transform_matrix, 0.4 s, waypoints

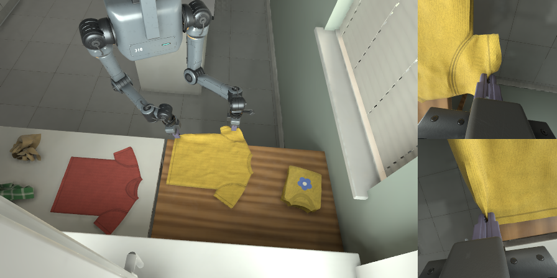R 348 15 809, 11 23 -97, 89 -45 0, 5. L 412 335 815, 4 3 -100, -89 45 -2, 4. Base. Camera 1164 -182 2093, -48 23 -84, 36 93 5
right matrix: 0.435 0.893 0.113 0.348 0.863 -0.450 0.229 0.015 0.255 -0.002 -0.967 0.809; gripper: 0.005
left matrix: -0.447 -0.893 0.041 0.412 -0.893 0.449 0.030 0.335 -0.045 -0.024 -0.999 0.815; gripper: 0.004
base: 0.000 0.000 0.000

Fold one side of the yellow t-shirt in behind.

right matrix: 0.434 0.888 0.151 0.350 0.867 -0.458 0.196 0.012 0.244 0.046 -0.969 0.819; gripper: 0.007
left matrix: -0.439 -0.889 0.128 0.419 -0.890 0.450 0.075 0.330 -0.124 -0.081 -0.989 0.842; gripper: 0.000
